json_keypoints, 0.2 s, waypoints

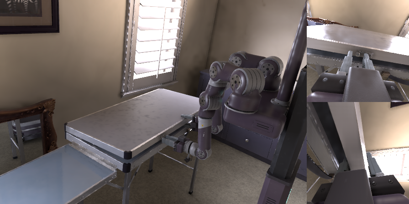R 489 -191 841, 99 -1 -15, 15 0 99, 50. L 432 101 843, 100 3 -8, 3 -100 -1, 32. Base. Camera -201 1243 1580, 51 -78 -37, -81 -58 11
{"right": {"points": [370.1, -190.1, 859.3, 483.5, -190.9, 806.8, 494.0, -191.0, 875.7]}, "left": {"points": [311.9, 97.7, 852.1, 432.2, 74.9, 842.9, 430.9, 126.8, 843.2]}, "base": [0.0, 0.0, 0.000]}

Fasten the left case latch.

{"right": {"points": [368.6, -189.9, 861.8, 481.9, -190.6, 809.5, 492.5, -190.8, 876.7]}, "left": {"points": [312.8, 97.1, 852.3, 433.1, 74.3, 843.1, 431.8, 126.2, 843.4]}, "base": [-0.2, 0.0, 0.000]}
